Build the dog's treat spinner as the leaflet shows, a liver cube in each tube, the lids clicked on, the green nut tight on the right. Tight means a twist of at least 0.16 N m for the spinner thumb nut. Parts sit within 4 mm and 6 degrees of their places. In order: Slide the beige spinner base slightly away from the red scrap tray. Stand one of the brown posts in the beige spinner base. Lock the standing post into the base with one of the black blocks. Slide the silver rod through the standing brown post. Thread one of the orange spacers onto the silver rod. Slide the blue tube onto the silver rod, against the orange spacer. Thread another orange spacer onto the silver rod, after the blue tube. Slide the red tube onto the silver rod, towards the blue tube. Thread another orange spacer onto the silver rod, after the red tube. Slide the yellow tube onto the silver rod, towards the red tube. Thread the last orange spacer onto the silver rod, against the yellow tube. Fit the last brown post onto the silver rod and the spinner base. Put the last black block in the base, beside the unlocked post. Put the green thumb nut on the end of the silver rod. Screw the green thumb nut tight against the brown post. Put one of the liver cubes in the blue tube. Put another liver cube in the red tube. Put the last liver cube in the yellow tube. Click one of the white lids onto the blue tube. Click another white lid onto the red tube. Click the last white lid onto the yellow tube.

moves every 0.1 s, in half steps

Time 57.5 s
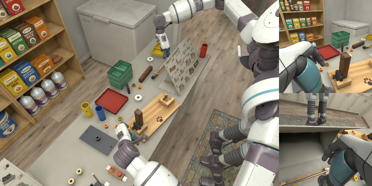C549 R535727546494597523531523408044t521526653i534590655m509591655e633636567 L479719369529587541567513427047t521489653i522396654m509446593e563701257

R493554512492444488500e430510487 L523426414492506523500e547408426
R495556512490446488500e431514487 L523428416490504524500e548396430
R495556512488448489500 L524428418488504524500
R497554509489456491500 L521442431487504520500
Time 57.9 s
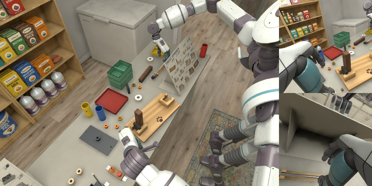C549 R534739548495599512565513425044t521526653i534590655m509591655e619639564 L483704352514593534562519423047t521489653i522396654m509446593e574680242

R496548507489464491500 L517452443488504516500e540444467
R496546507489470493500 L515460452489502514500e536506487
R496550507489472493500 L517458445490502515500e540558501
R498552507490472495500 L521446429487500520500e545572505
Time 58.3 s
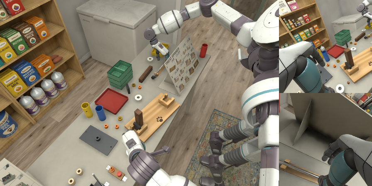C549 R534749549498600503580503441044t521526653i534590655m509591655e610644561 L486695341502596526558520421047t521489653i521396654m509446593e582678238

R499544504493478496500 L523442422485498521500e543562506
R501526502 L522450433485498519500
L516466454489498514500
R498500501502500499500 L506484477
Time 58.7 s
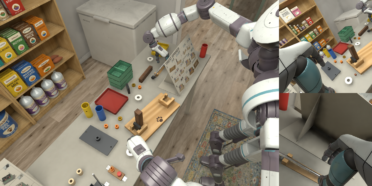C549 R534753549499600500585501447044t521526653i534590655m509591655e605647560 L489686329490598519556521420047t521489653i521396654m509446593e590688239

hold
R498500501
hold
hold
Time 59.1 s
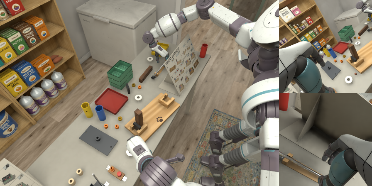C549 R533753550500600501585500447044t521526653i534590655m509591655e605647559 L489686328490598518557521420047t521489653i521396654m509446593e590689239

hold
L502500501
R500498500
L500500500
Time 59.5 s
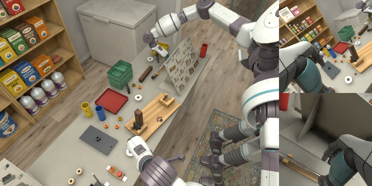C549 R534753550500600501585501447044t521526653i534590655m509591655e605647559 L489686329490598518557521420047t521489653i521396654m509446593e590689239

hold
hold
R498518501t500501500i500499500m500498499
R494536502t500504500i500495500m500494499
R492548502500498500500e476520490
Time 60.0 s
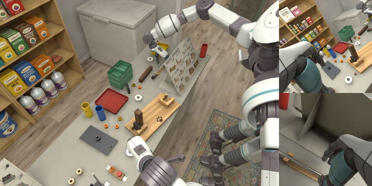C549 R533756550500600501585500447041t521527653i534589655m509588654e604649559 L490686328490598518557521420047t521489653i521396654m509446593e590689239

R492548502t500504500i500495500e478520490
R496544499t500504500i500495500m500496500e488528493
R502536499i500495500m500496500e499534498
R502522499t500504500i500495500e502524499
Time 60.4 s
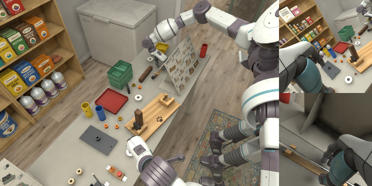C549 R532765550500600500585500447032t522531653i534583655m509583654e601655557 L489686328490598518557521420047t521489653i521396654m509446593e590689239

Rt500504500i500495500m500496500e504510501
R500500500t500504500i500495500m501496500
Rt500504500i500495500
Rt500504500i500495500m500496500
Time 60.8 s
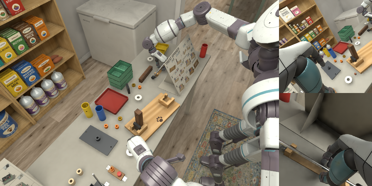C549 R532767550500600501585501447021t522536653i534576655m509578654e602656557 L489686328490598518557521420047t521489653i521396654m509446593e590689239

Rt500504500i500495500m500496500
Rt500504500i500494500m500496500
Rt499504500i500494500m500496500
Rt499504500i500499499m500496500
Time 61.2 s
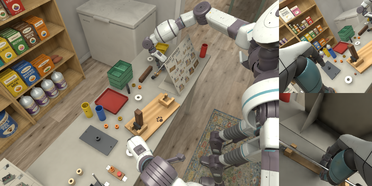C549 R532766550500600501585501447011t522541653i534571655m509573654e602656557 L489686328490598518557521420047t521489653i521396654m509446593e590689239

Rt500504500i500500499m500496500
Rt500504500m500496500
Rt500501500m500501500
Rt501506498i499495499m499497499
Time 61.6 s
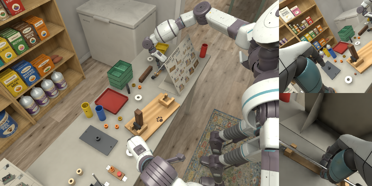C549 R532766550500600501585501447007t521543654i534571655m509571655e602656557 L489686328490598518557521420047t521489653i521396654m509446593e590689239

Rt501513496i498492498m499494497
Rt502518494i498490497m499491496
hold
Rt502518494i498490496m499491496
hold
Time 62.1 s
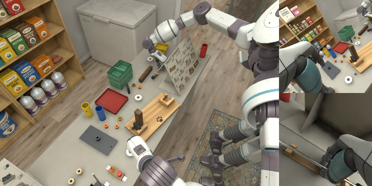C549 R532767550500600501585501447004t521545653i534570655m508570654e602656557 L489686328490598518557521420047t521489653i521396654m509446593e590689239

R500486500
R500462500
R497440497
R495428489e511466507
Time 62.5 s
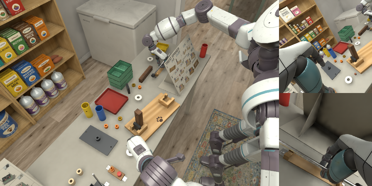C549 R532758550499600501585501447004t521545653i533569654m508570654e604653559 L489686329490598518557521420047t521489653i521396654m509446593e590689239

R487426469e501464502
R475430445e486468496
R463440423e474476489
R457452411501500498500e461482482
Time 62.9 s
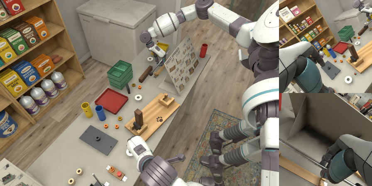C549 R527745538499600501585501447004t521545653i533569654m508570654e602647558 L490686328490598518557521420047t521489653i521396654m509446593e590689239

R455460405e456484480
R457466402e453486476
R460472401500500500500e455490476
R460470399501500502500e452488472
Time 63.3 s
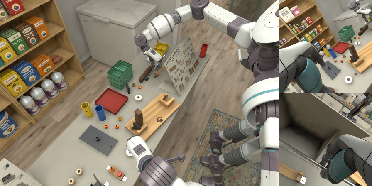C549 R518738517500600503585502447004t521545653i533569654m508570654e593644553 L489686328490598518557521420047t521489653i521396654m509446593e590688239

R464474400e450490471
R466474398501500502500e449490469
R469472396501498502500e453488468
R473472395e452486466
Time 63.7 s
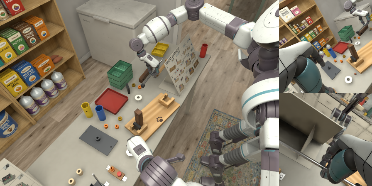C549 R511732496499600504586503448004t521545653i533569654m508570654e582641547 L489686328490598518557521420047t521489653i521396654m509446593e590688239

R476474397499496502500e452488464
R478476396499496502500e454492464
R478470396501496504500e455486461
R480472396501498504500e454484457
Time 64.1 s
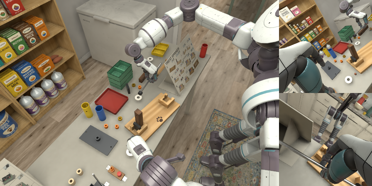C549 R507727475497600505587505450004t521545653i533569654m508570654e572638539 L489686328490598518557520420047t521489653i521396654m509446593e590688239

R484476405499498504500t501518494i499491497m500492496e460486462
R488478424e468488468
R492486452
R496492480
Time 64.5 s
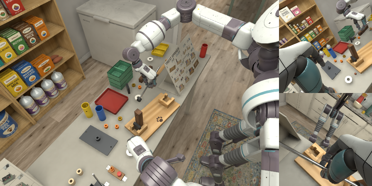C549 R504723461495600505587507451004t521545653i534569654m509570654e565636532 L489686328490598518557521420047t521489653i521396654m509446593e590688239

hold
hold
hold
hold
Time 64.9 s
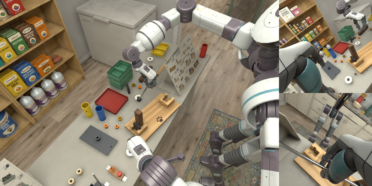C549 R505723461495600505587506451004t521545653i534569654m509570654e565636532 L489686329490598518557521420047t521489653i521396654m509446593e590689239

hold
R498502499
hold
hold
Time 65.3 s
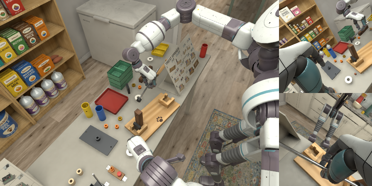C549 R504724461496600505587506451004t521545653i534569654m509570654e565636532 L489686328490598518557521420047t521489653i521396654m509446593e590689239

hold
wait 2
B502502499
B504506497
B508510494
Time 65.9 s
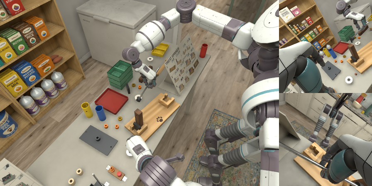C549 R504723461495600505587506451004t521545653i534569654m509570654e564636531 L489685329490598518556521420047t521489653i521396654m509446593e589689238

B512515492
B515519490
B518523488
B521526486
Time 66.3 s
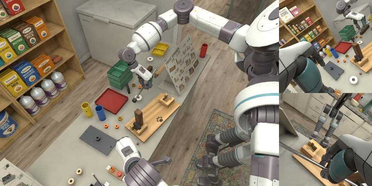C549 R497723459496600505585506448004t521545653i534569654m509570654e561636528 L477686327491598519554521418047t521489653i521396654m509446593e577689235

B523529484
B525532482
B528534481
B530536480
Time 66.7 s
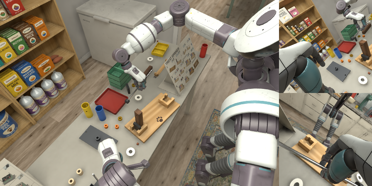C549 R487723457496600505582506444004t521545653i534569654m509570654e554636523 L460686326492598519549521416047t521489653i521396654m509446593e556689229

B531538480
B531539479
B532540478
B532540478
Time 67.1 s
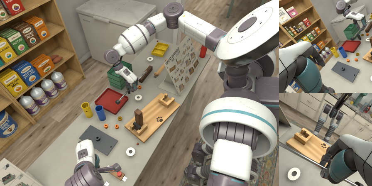C549 R473723455496600505579506439004t521545653i534569654m509570654e545636517 L439686326493598520544521413047t521489653i521396654m509446593e529689223

B532540478
B531538479
Rt503518494m499491496 B530537479
B529536481
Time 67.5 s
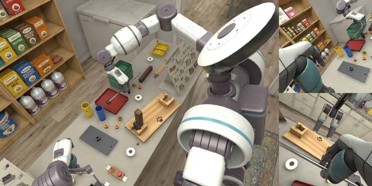C549 R462724454497600506575506435004t521545653i534569654m509570654e536636512 L421686328494598520539521410047t521489653i521396654m509446593e502688220

B527534482
B525531483
B522528484
B520524486
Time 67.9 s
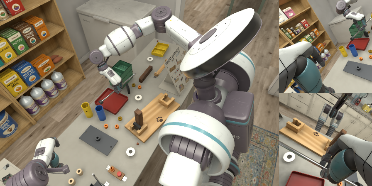C549 R450724454497600506572506431004t521545653i534569654m509570654e528636508 L402686330495598520534521408047t521489653i521396654m509446593e479688218

B517521489
B514517491
R503498501 B510513493
B506509495
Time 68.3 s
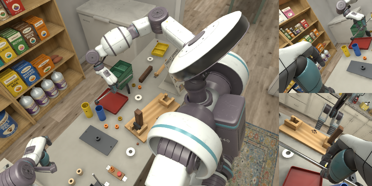C549 R445724454497600506570506429004t521545653i534569654m509570654e523636506 L393686331496598520532521408047t521489653i521396654m509446593e466688217

B503505498
R504498500501500502500
R503498501
hold
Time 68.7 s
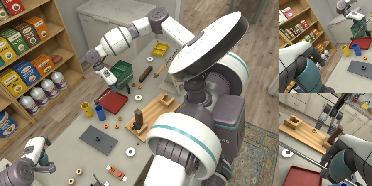C549 R445723454496600506570507429004t521545653i534569654m509570654e523636505 L393686331496598520532521408047t521489653i521396654m509446593e465689217

hold
hold
hold
hold
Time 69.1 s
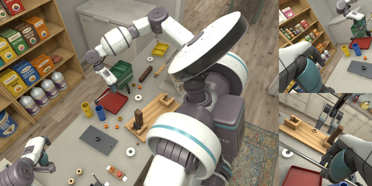C549 R444723454497600506570507429004t521545653i534569654m509570654e523636505 L393686331496598520532521408047t521489653i521396654m509446593e465689217

hold
R498498468500498500500
R496498434499496498500
R492496403499494498500e460498475
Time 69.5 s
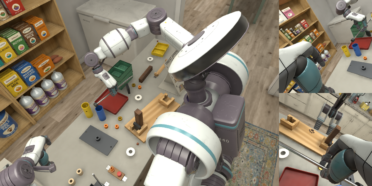C549 R444723448497600506571506430004t521545653i534569654m509570654e520637504 L393686331496598520532521408047t521489653i521396654m509446593e465689217

R492494391497494499500e451492468
R491492387e450492466
R493494386496496500500e447500462
R495494385497494502500e448502460
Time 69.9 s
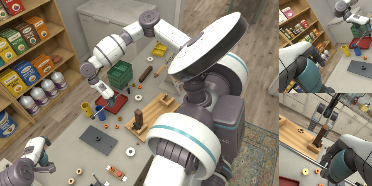C549 R443722423497600505573505432004t521545653i534569654m509570654e509636497 L393686331496598520532521408047t521489653i521396654m509446593e465689217

R495492385497494502500e449500457
R496496386e448502455
R498496385496498500500e449504454
R498494385495498503500e450504451
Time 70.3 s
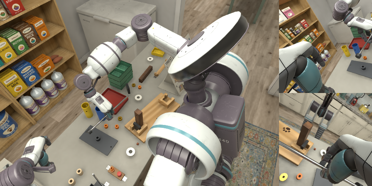C549 R442721399496600503575505434004t521545653i534569654m509570654e498636487 L393686331496598520532520408047t521489653i521396654m509446593e465688217

R499492387495498503500e451502450
R503496386496500500500e452506448
R508498386494502499500e454508446
R516500388496504498500e458510449
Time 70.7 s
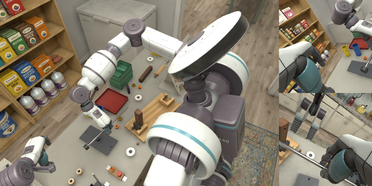C549 R443721376496600501575504434004t521545653i534569654m509570654e488636476 L393686331496598520532520407047t521489653i521396654m509446593e465688217

R525510398497508495500e464514454
R530522436497508495500e482516476
R531530478e499518498
R523526502496502498500e506518510
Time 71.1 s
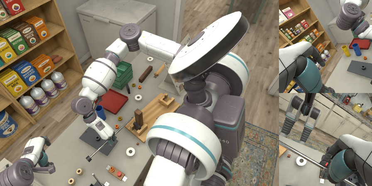C549 R449725364499600501572501431004t521545653i534569654m509570654e483639469 L393686331496598520532521408047t521489653i521396654m509446593e465688217

hold
hold
hold
hold
